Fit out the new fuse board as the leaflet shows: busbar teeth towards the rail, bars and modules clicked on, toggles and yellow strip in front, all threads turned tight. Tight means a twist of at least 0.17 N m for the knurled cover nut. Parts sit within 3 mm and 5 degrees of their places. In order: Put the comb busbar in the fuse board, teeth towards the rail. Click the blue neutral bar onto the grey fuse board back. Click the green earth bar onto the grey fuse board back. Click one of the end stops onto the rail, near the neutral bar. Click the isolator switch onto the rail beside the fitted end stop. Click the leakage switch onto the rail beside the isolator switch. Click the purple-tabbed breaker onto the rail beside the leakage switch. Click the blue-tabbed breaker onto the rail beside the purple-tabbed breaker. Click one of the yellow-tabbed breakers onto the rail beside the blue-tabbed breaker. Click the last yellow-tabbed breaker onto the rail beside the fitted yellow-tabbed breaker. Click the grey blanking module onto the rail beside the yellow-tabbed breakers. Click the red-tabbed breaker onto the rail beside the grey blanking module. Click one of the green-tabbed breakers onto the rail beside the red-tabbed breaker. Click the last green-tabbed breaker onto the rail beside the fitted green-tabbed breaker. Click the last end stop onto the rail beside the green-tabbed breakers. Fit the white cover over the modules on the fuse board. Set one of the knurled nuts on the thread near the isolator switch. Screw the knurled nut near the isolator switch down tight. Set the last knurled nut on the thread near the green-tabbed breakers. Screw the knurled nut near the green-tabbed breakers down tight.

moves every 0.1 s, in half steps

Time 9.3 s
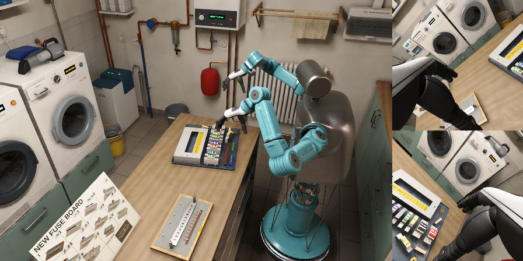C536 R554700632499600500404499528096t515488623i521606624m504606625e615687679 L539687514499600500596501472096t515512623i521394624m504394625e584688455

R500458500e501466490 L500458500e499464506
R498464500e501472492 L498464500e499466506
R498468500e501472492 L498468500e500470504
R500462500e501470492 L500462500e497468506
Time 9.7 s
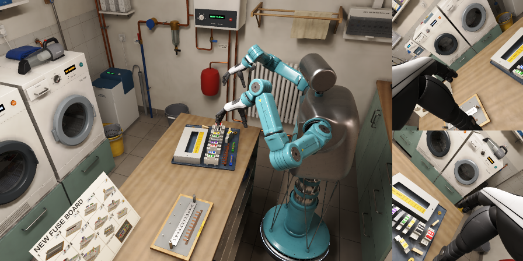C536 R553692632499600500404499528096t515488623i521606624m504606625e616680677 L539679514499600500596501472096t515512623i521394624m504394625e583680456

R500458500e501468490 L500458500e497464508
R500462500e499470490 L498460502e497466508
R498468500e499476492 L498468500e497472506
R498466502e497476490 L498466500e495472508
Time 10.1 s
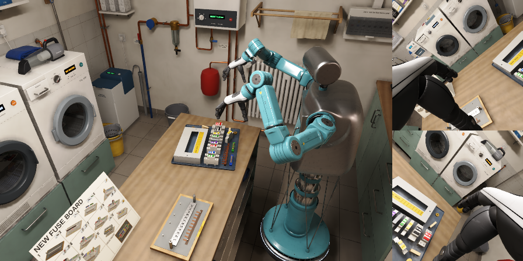C536 R553684632499600500404499528096t515488623i521606624m504606625e616674675 L539671514499600500596501472096t515512623i521394624m504394625e583673458

R498468500500500498500e497478490 L500468502e495472508
R500476500e497486492 L500476502500500498500e495480506
Re495500493 L498490500e493492507
R498500502 Le493502507
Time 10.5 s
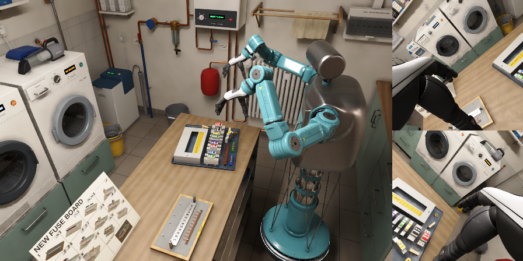C536 R553680632500600500404500528096t515488623i521606624m504606625e615671674 L539667514500600500596500472096t515512623i521394624m504394625e582669459

hold
hold
hold
R484498484497488510500e506494505 L490518521t500499500i500501500m500501500e500494502
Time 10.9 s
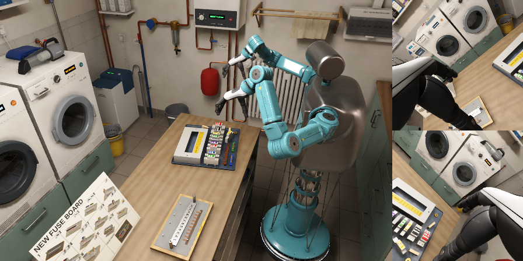C536 R553680632499600500404499527096t515488623i521606624m504606625e614672673 L538667514500600500596500472096t515512623i521394624m504394625e581670460

R465498468492476519500e507502509 L477542548500498500500t500494501i500506501m500507500e491500509
R454500457487466531500e505526511 L470566569t500489501i500511501m500512500
R449502454486462541500e505554513 L467580583500498500500t500485501i500514501m500512500
R450502462487464549500e510568517 L468588587500498502500t500487500i500512500m500512500
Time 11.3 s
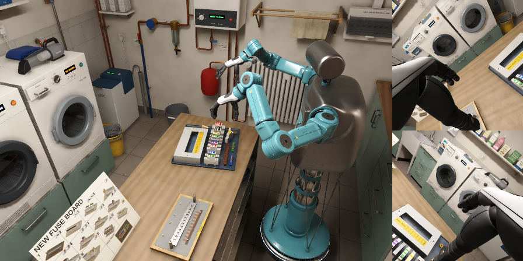C536 R542680623476596488403477504096t515488623i521606624m504606625e615677675 L532682530500600500596499473077t515499624i521408626m504406625e577673464

R458502475488470555500 L474590588502496502500t500488500i500511500m500512500
R470504499490480559500 L481594584t500487500i500511500m500512500
R478504520495490562500 L487594585500498500500t500486500i500512500m500512500
R493506544501500561500 L493596582500498500500t500488500i500512500m500512500
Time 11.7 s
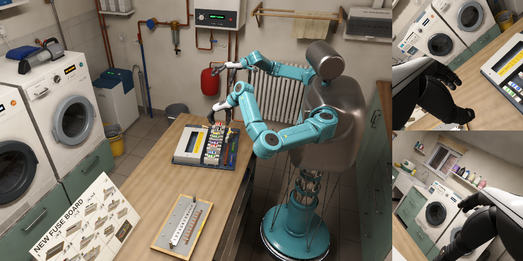C536 R534680623440578480422438494096t515488623i521606624m504606625e622693681 L528703548501600499597499475048t515484624i521422626m504420625e570680475

R507508563508510559500 L497598580t500490500i500512500m500512500e479538548
R525506581516520556500 L506600577502496502500t500491500i500513500m500512500e480540552
R538506591522526553500 L512602576t500491500i500508500m500511500e484546555
R550508594527530545500 L516606572500498500500t500492500i500506500m500505500e488558557
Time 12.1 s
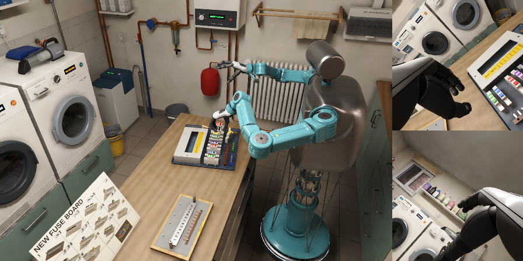C536 R539680642413550500451413493096t515488623i521606624m504606625e639707688 L530724565500600500597500478023t515473625i521435626m504435626e565689486

R560506591532534538500 L523604569500498500500t500496500i500503500m500504500e494562558
R566506580535534528500 L531606566500496500500t500500499m500501500e500564556
R563504567534532522500 L535602562502496502500t500493498i500507498m500504499e504556555
R555504552528528517500 L536596554t500499500i500501500m500501500
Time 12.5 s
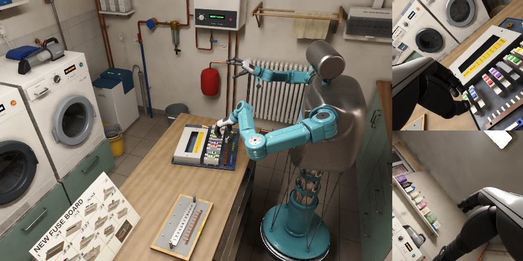C536 R552681658409528530465408480096t515488623i521606624m504606625e658712692 L536747579500600500598500480014t515468623i521440625m504438625e565702499

R542502537521520510500 L537588548500498500500t500495499i500504499m500502499
R522500520511512505500 L532570538500498500500t501490497i500506498m500504499
R507500509 L525550527t500501500i500498500m500499500
L513526513
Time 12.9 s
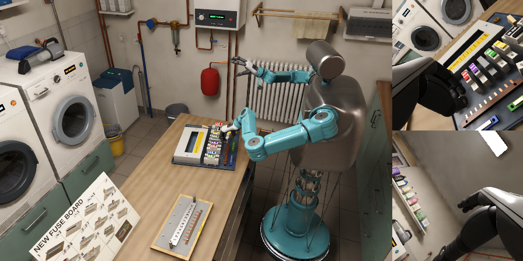C536 R557681663410522538467409476096t515488623i521606624m504606625e664712694 L543760586500600500598500481008t516464623i521442624m504439625e567711507

L506510503
hold
Lt500502501
L498504500t500501501
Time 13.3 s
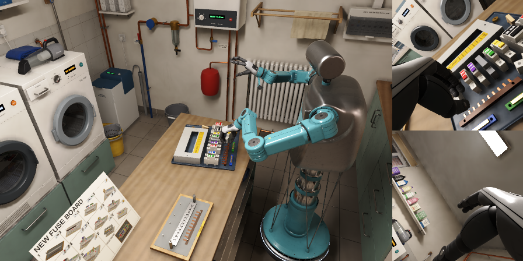C536 R557681663410522538467409476096t515488623i521606624m504606625e664712694 L543761586500600500598500481016t515469624i521438625m504437625e568712507

L498532502
L498564502e510522505
L498590500500498498500e515532506
L498598500e521540508
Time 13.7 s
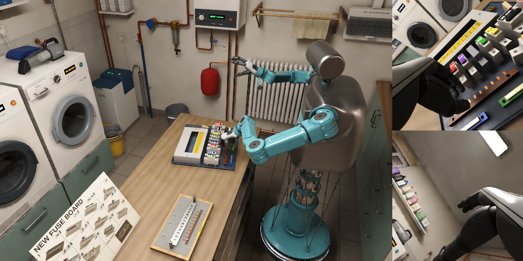C536 R557681663410522538467409476096t515488623i521606624m504606625e664712693 L542776586501600500598499482016t515469625i521438625m504437625e570716508

L500582500e519536506
L500554500e513522505
L500526498
L500508498
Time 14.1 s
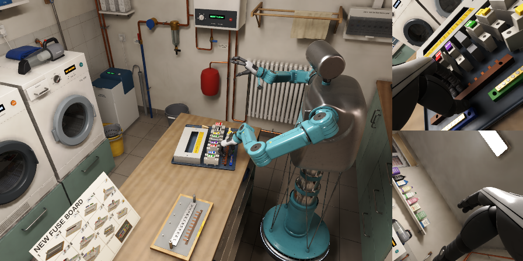C536 R557681663410522538467409476096t515488623i521606624m504606625e664712693 L542786586501600500598499482016t515469625i521438625m504437625e573722510

hold
L500500500
Lt500497500i500502500m500502500
L500500502500502502500t500494500i500504500m500504500
Lm500505500
Lt500495500i500504500m500505500
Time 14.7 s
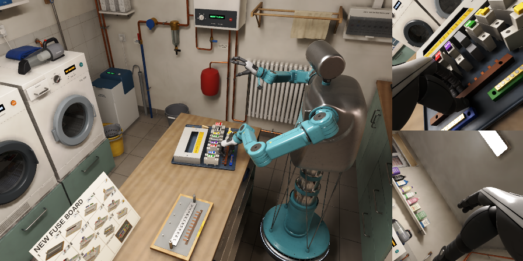C536 R557681663410522538467409476096t515488623i521606624m504606625e664712693 L542786586500600500598500481010t515465625i521440625m504440625e573722510

Lt500498499i500501500m499500500
Lt502482493i499510496m500504497
Lt504467484i499520491m501510495
Lt506458475i498528485m501515492
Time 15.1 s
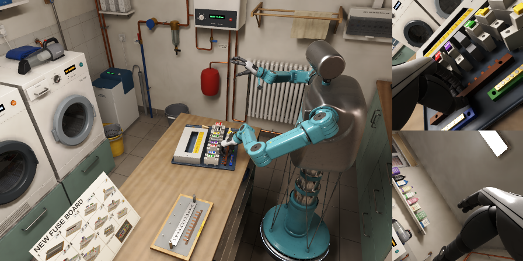C536 R557681663410522538467409476096t515488623i521606624m504606625e664712693 L542786586500600500598500481006t515462624i522442625m504441625e573722510

hold
Lt507460476
Lt508461477
hold
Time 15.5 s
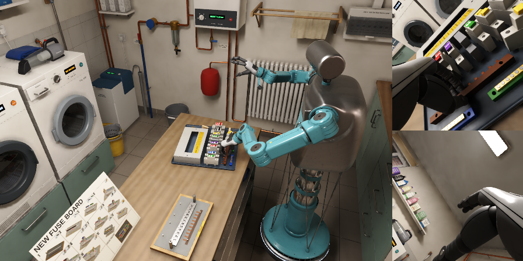C536 R557681663410522538467409476096t515488623i521606624m504606625e664712693 L542786586500600500598500481005t516462624i522442625m504441625e573722510

hold
hold
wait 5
L500474500
L500446500
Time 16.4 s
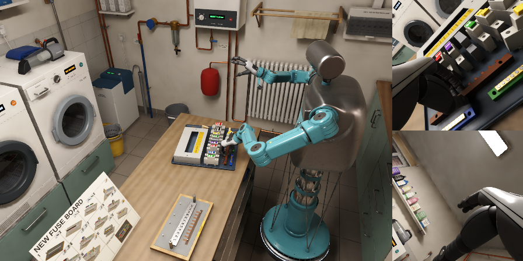C536 R557681663410522538467409476096t515488623i521606624m504606625e664712693 L542784586500600500598500481005t516462624i522442625m504441625e573721509

L500422500
L498414496e479460490
L486418478500504500500e479456472
L473434457500508500500e486460448
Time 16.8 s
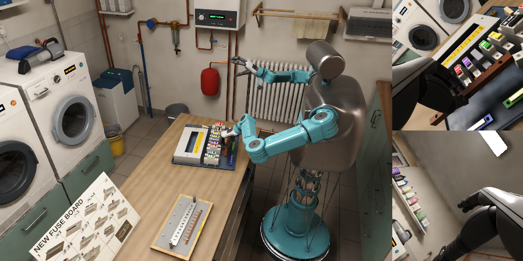C536 R557681663410522538467409476096t515488623i521606624m504606625e664712693 L541767584499600500598501480005t516462624i522442625m504441625e569714505

L459458431500510498500e494466427
L447476412500510498500e504470412
L442488403500512500500e512474409
L440492403500514500500e519474414
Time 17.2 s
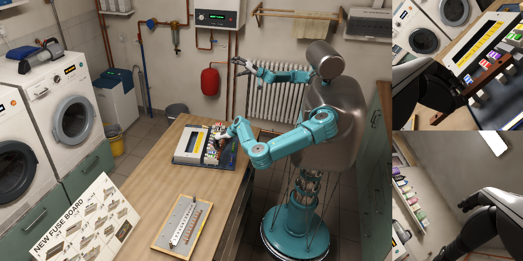C536 R557681663410522538467409476096t515488623i521606624m504606625e664712694 L531761567500600500596500472005t516462624i522442625m504441625e569707488

L440496403500514500500e523474420
L440498403500512500500e526474428
L440500403500512500500e525476438
L440500403500514500500
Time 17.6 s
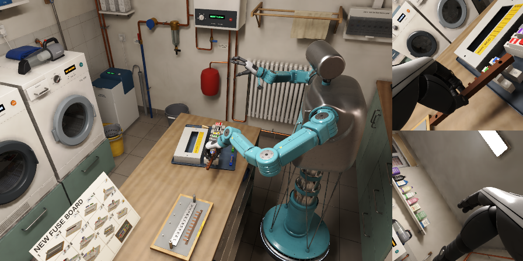C536 R557681663410522538467409476096t515488623i521606624m504606625e664712694 L518760546500600500593500462005t516462624i522442625m504441625e574702472

L442504401500514500500
L442506403500514500500
L445508410500512500500
L451508418500510500500
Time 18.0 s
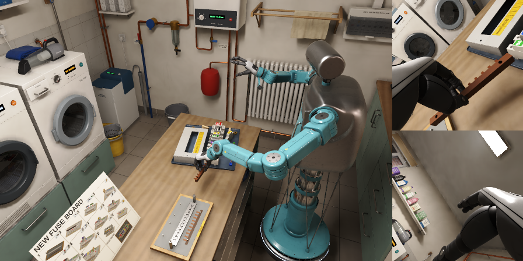C536 R557681662410522538467409476096t515488623i521606624m504606625e664712694 L505761526500600500588500453005t516462624i522442625m504441625e578699465

L461506435500510502500
L471506453500508502500
L485504474
L495500491
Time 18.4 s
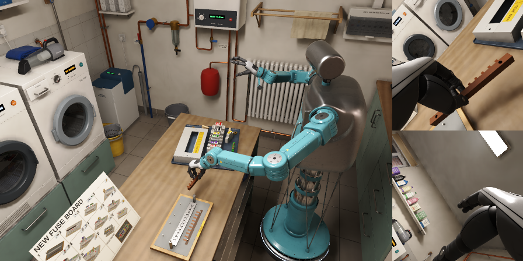C536 R557681662410522538467409476096t515488623i521606624m504606625e664712694 L499763515500600501586500449005t516462624i522442625m504441625e579699464

hold
hold
B501504503
B504515511
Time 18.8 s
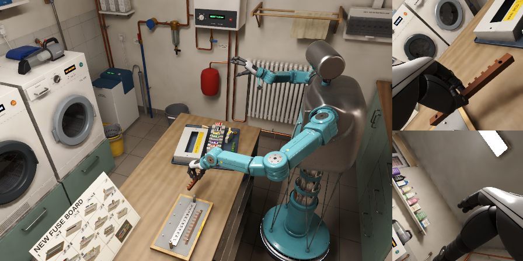C536 R556681661410522538468408476096t515488623i521606624m504606625e663712693 L499762513499600500586501449005t516462624i522442625m504441625e579699463

B507530522
B510543532
B512550538
B512551539
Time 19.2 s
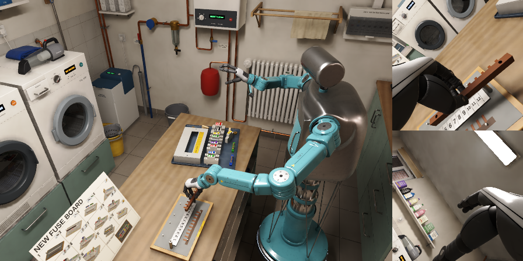C536 R536681631407522529470409473096t515488623i521606624m504606625e643712677 L495763479500600500591500458005t516462624i522442625m504441625e579699441

B511546535
B508536528
B505522517
hold
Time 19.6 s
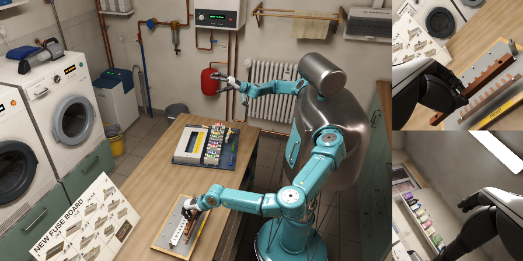C536 R525680608405522522472409470096t515488623i521606624m504606625e625712660 L494763453500600501594501465005t516462624i522442625m504441625e582699419

hold
hold
hold
hold
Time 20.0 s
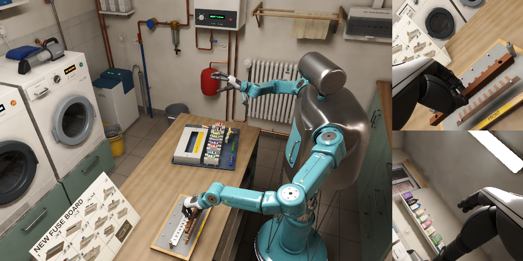C536 R526681611405522522472409471096t515488623i521606624m504606625e625712660 L495763455500600500594501465005t516462624i522442625m504441625e582699419

hold
hold
hold
hold
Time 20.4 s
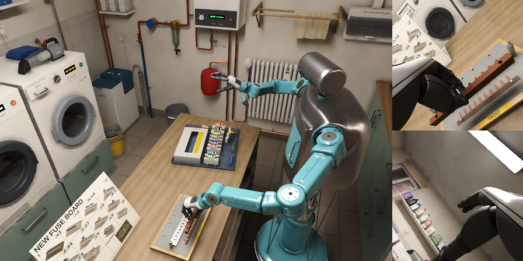C536 R525681611405522522472409471096t515488623i521606624m504606625e625712660 L495763455500600500594501465005t516462624i522442625m504441625e582699419

hold
L498520500504502502500
L496542500506506505500
L498560498
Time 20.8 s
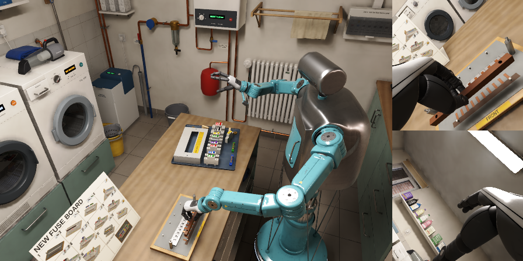C536 R525681611405522522472409471096t515488623i521606624m504606625e625712660 L494768455498600503593503462005t516462624i522442625m504441625e582701420

L498564500502502502500
L500554502
L500536500
L502516500
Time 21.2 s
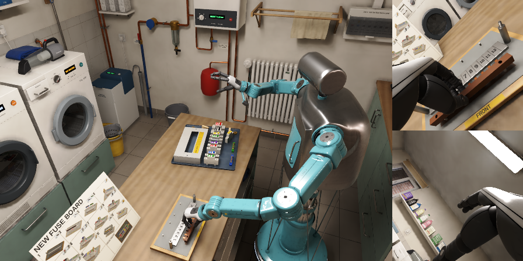C536 R525681611405522522472409471096t515488623i521606624m504606625e625712660 L494779455497600503592504462005t516462624i522442625m504441625e581707423

L500504498
hold
L500500500
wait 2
L500502502500498502500
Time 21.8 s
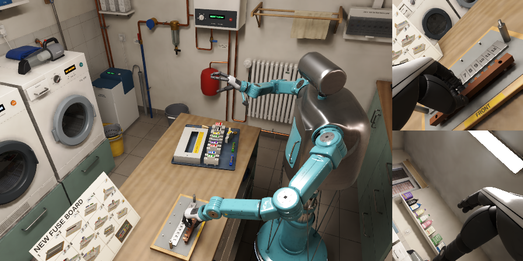C536 R525681611405522522472409471096t515488623i521606624m504606625e625712660 L494779455497600503592504462005t516462624i522442625m504441625e582707423

L500504504
L500508502500500502500
L500512500
L500514500
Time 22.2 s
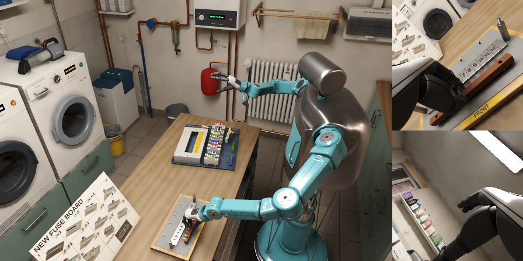C536 R525681611405522522472409471096t515488623i521606624m504606625e625712660 L494781455496600503593505463005t516462624i522442625m504441625e582708424

L500514500
hold
hold
hold
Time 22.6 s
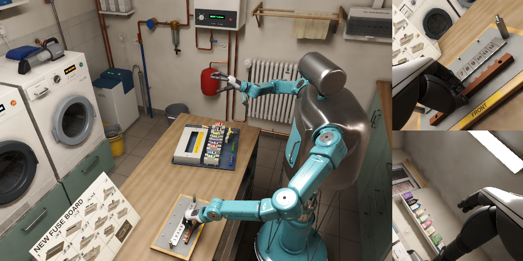C536 R525681611405522522472409471096t515488623i521606624m504606625e625712660 L494782456496600503593505463005t516462624i522442625m504441625e581709424

Lt504479491i498515494m500507497
Lt499500500i500501500m500501500
Lt500501500i500499500m500499500
Lt500501500i501498500m500498500
Lt501501500i500498500m500498500
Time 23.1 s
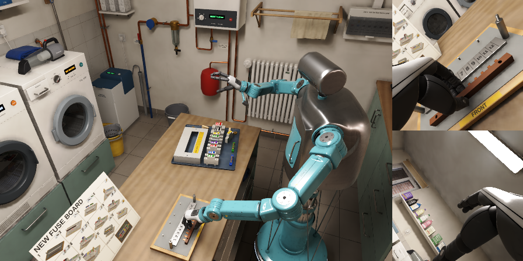C536 R525681611405522522472409471096t515488623i521606624m504606625e625712660 L494782456496600503593505462010t516464624i522439625m503439625e581709424

Lt500502500i500498500m500497500
L500502500t500508500i500494500m500494500
Lt499507500i500495500
Li499496500m501498500
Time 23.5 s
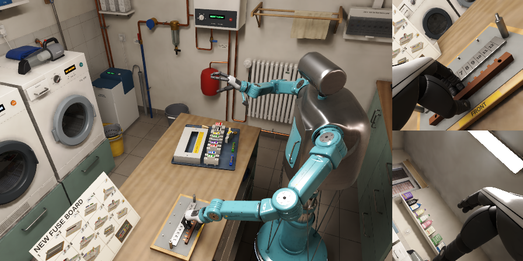C536 R525681611405522522472409471096t515488623i521606624m504606625e625712660 L494782455496600503593505463022t516471624i522434625m503434625e581709424

Li499498500
L500484500
L500456500
L500424500i500502500
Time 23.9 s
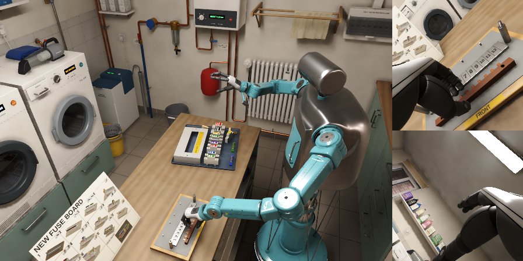C536 R525681611405522522472409471096t515488623i521606624m504606625e625712660 L494776455496600503593505463023t515472624i521433625m504435625e582707423

L500404500i500502500e507452475
L506404515
L518422540500498498500
L531450570500496498500
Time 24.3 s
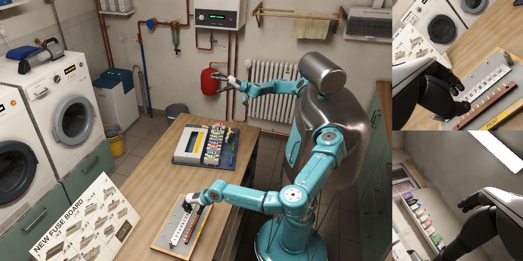C536 R525681610405522522472409471096t515488623i521606624m504606625e625712660 L497758461496600503593505464022t515472624i521435625m504435625e584698418

L542474595500496498500
L548490612500496498500
L550498616500494498500
L550500614500494498500
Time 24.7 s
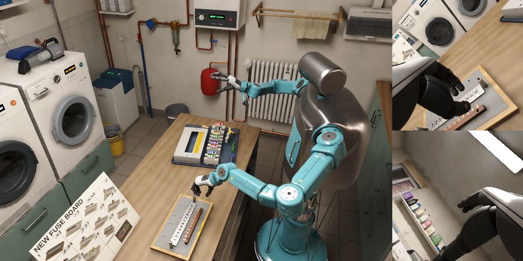C536 R525681611405522522472409471096t515488623i521606624m504606625e625712660 L507756484497600502594504467022t515472624i521435625m504435625e581700420

L550500614500494498500e463516542
L550500614498496498500e458516552
L550502614498496498500e457522562
L552502614500494498500e460528572
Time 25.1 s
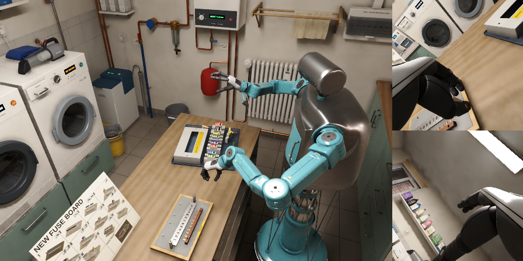C536 R525681611405522522472409471096t515488623i521606624m504606625e625712660 L518756509498600502596503471022t515472624i521435625m504435625e573704431

L552504614500494498500e461526582
L550506614500496498500e462524590
L550508614498496498500e465524599
L550506614498494500500e472522606
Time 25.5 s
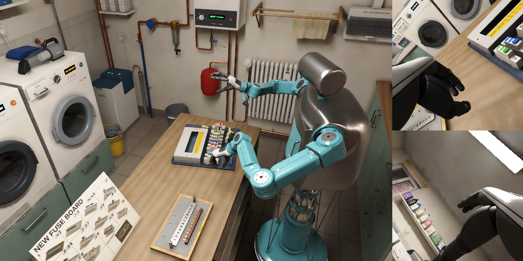C536 R525681610405522522472409471096t515488623i521606624m504606625e625712660 L529757533499600501597501475022t515472624i521435625m504435625e565709450

L550506614500494500500e482520611
L552508614500496498500e492518614
L550510612498496498500e499516617
L549510608498496500500e508512614
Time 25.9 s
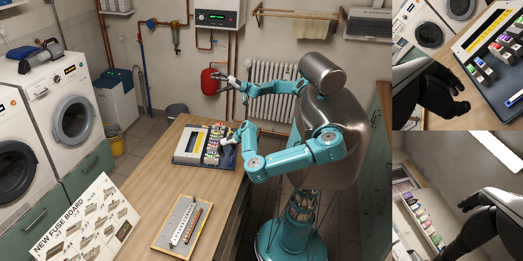C536 R525681611405522522472409471096t515488623i521606624m504606625e625712660 L540759558500600500598500479022t515472624i521435625m504435625e563713475

L545510601500496500500e515510606
L539508585500496500500e519506589
L529508566500496500500e521504569
L520504542e515500544
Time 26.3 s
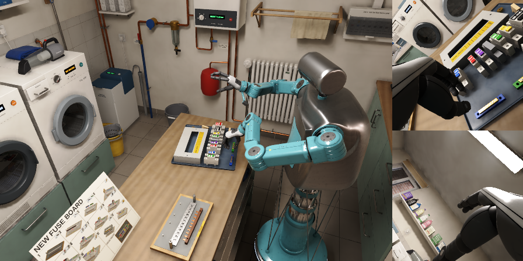C536 R525681611405522522472409471096t515488623i521606624m504606625e625712660 L548761574500600499598500482022t515472624i521435625m504435625e567715495

L508502519
hold
hold
hold
